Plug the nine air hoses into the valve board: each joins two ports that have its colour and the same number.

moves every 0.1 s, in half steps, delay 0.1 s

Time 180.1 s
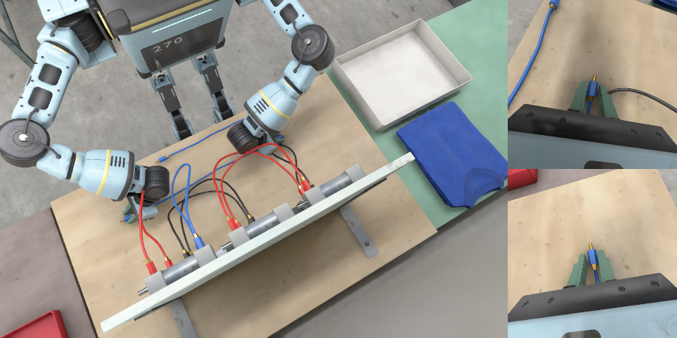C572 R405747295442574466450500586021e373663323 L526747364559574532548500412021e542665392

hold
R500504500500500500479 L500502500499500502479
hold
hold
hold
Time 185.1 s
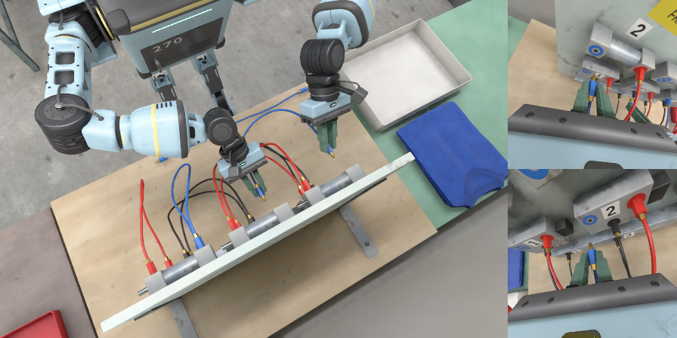C572 R508698303545573448414521454015e408645327 L546673323518572433414479454015e570632431

hold
R500500500498500499500
hold
hold
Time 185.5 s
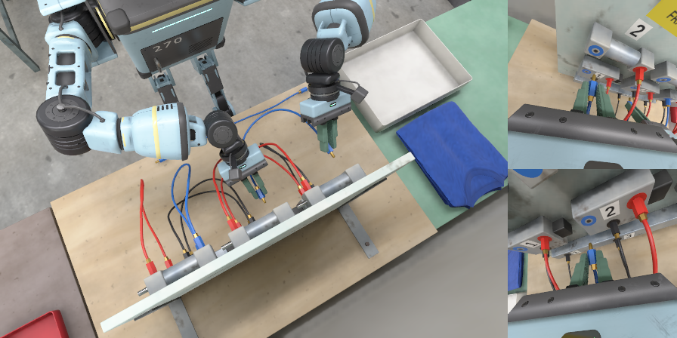C572 R508699302545572448414521454015e408645326 L546672323518572433414479454015e570632431

hold
hold
R500496493 L506498494
R501494487 L512494489
R504490476500498500500 L519492481500502500500
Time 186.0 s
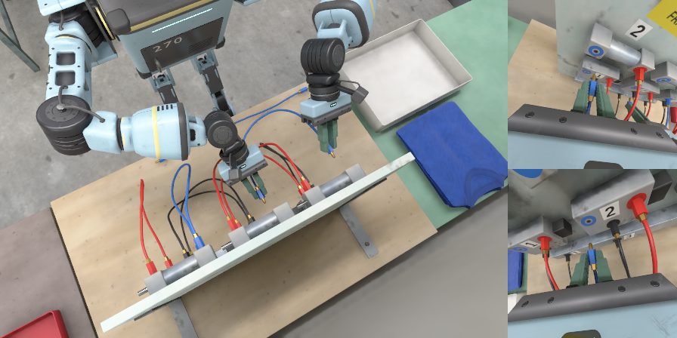C572 R508698301545572448414521454015e408645326 L547672323518572433414479454015e569632431

R506490473 L524490475
R507490471 L521490475498502499500e493498488
R506492476498498499500 L517492478e493498488
R505496482 L514496483e495500492
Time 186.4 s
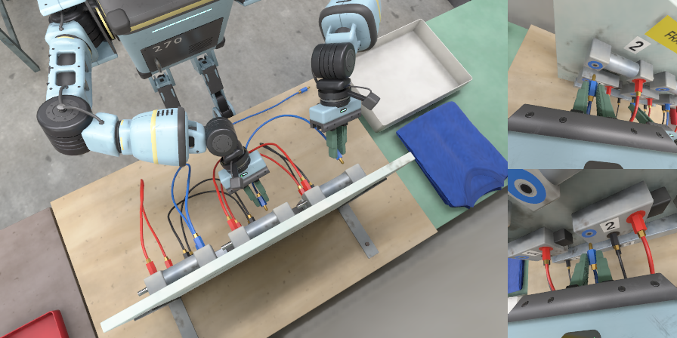C572 R509696295545572448414521453015e408646326 L551670318518572433413480455015e568632428

R507500485 L510500485
R509502487 L507500485
R509500487 L506498487
R505500492 L505498492
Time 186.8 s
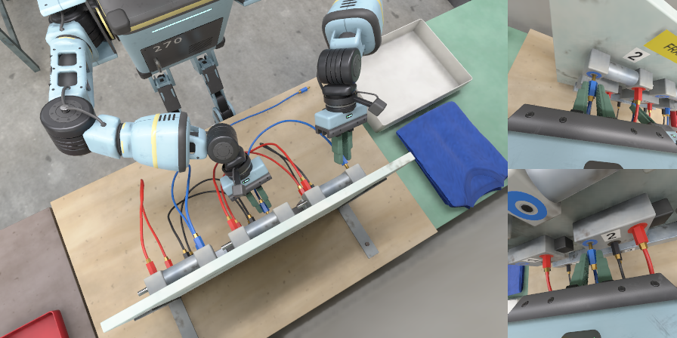C572 R511696292546572448414521453015e410646327 L553670314518572433413480455015e567633426

R503498492 L504498491
hold
R503498492 L503498492
hold
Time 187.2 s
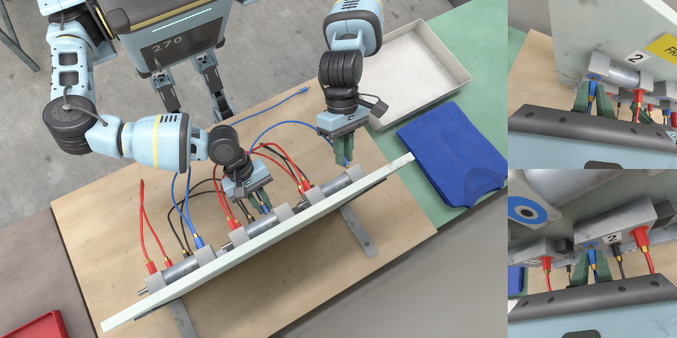C572 R511696292546573449414520452015e410647327 L554670314518572433413480455015e567633425

hold
L506498487
L510500480
L512500477
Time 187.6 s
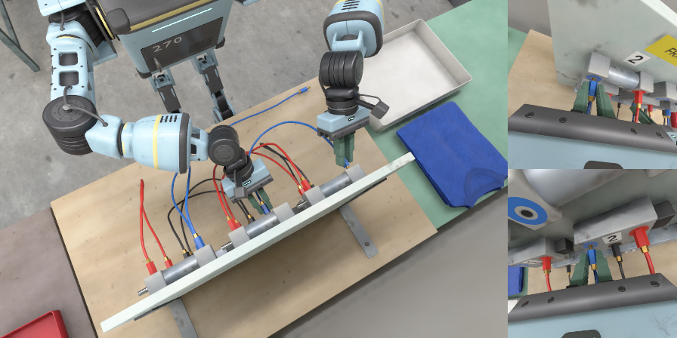C572 R511696292546573449414520452015e410647327 L554670313517573434413480455015e567633424

L515500474494500498500
L516500468
R504498491 L517500466492498497500
R507498485 L521500461
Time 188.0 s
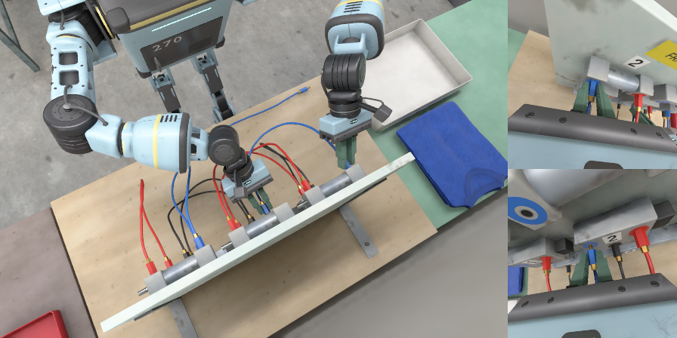C572 R511696292546573449414520453015e411647327 L555670312517573434413480455015e566634423

R510498480 L523500458491498496500
R515498474 L523500458
R517500466496500495500 L522500459
R519500463494502494500 L515500474492500497500
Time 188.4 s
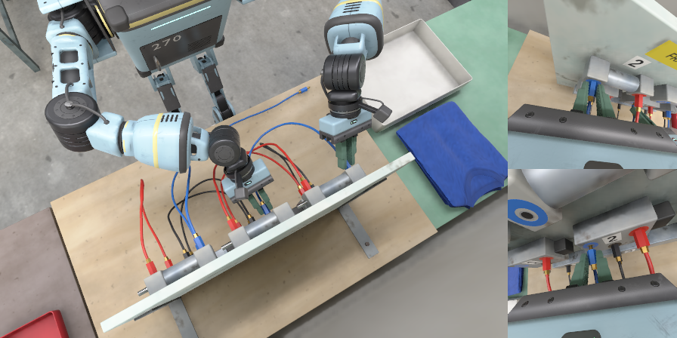C572 R511696291545573449414520453015e412648327 L555670312517573434413480455015e566634422

R519500463493502496500 L505498489496500500500
R520500458492500495500 L504498491
R519500460
L502498489
